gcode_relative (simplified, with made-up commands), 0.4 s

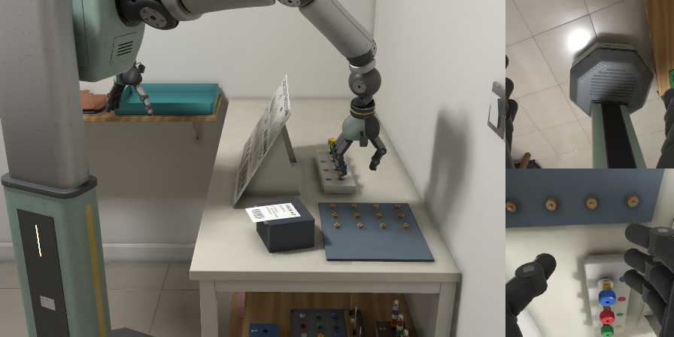R 296 -654 129, 16 7 -98, -44 90 -1, 59, tips 0 -39 145, 23 38 146, 0 38 147, -23 38 147. L 453 171 137, 0 0 -100, 0 -100 0, 126, tips 0 76 145, 23 -74 147, 0 -74 147, -23 -74 147. Base. Camera -1171 -1075 721, 83 41 -37, 44 -90 -1

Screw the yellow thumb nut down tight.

T1 G91 G1 X-3.4 Y-1.7 Z-0.2 A0.0 B0.0 C0.0 S59.6
